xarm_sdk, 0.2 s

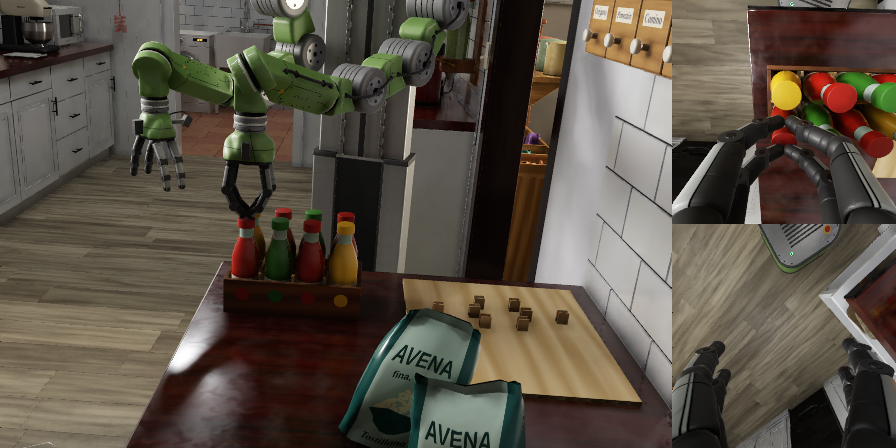R 414 -351 166, 0 0 -100, 49 87 0, 126, tips 18 -74 147, 18 74 147, -18 74 147, -18 -74 147. L 611 -38 195, 3 0 -100, -25 97 -1, 0, tips 19 8 146, 18 -7 147, -18 -6 146, -18 8 146. Base. Camera 1736 460 604, -91 -26 -33, -30 95 6
right.set_servo_cartesian([414.3, -351.0, 165.6, 179.9, 0.3, 150.6])
right.set_gripper_position(850)
right.move_thumb(18.4, -73.9, 146.7)
right.move_index(18.4, 73.7, 146.7)
right.move_middle(-18.4, 73.7, 146.7)
right.move_ring(-18.4, -73.7, 146.7)
left.set_servo_cartesian([611.1, -37.9, 194.8, -179.6, 1.5, -165.3])
left.set_gripper_position(0)
left.move_thumb(18.7, 7.5, 146.4)
left.move_index(18.4, -7.2, 146.9)
left.move_middle(-18.4, -6.3, 146.4)
left.move_ring(-18.4, 7.6, 146.3)
base.move(0.0, 0.0, 0.0)

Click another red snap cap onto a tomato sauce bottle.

right.set_servo_cartesian([415.8, -350.9, 164.8, 180.0, 0.1, 150.6])
right.move_index(18.4, 73.6, 146.7)
right.move_middle(-18.4, 73.6, 146.7)
right.move_ring(-18.4, -73.6, 146.7)
left.set_servo_cartesian([604.8, -35.4, 166.6, -180.2, 0.1, -165.4])
left.set_gripper_position(1)
left.move_thumb(18.7, -11.3, 134.4)
left.move_index(18.4, 21.7, 127.3)
left.move_middle(-18.4, 24.8, 126.8)
left.move_ring(-18.4, -22.8, 127.3)
base.move(0.0, 0.2, 0.0)
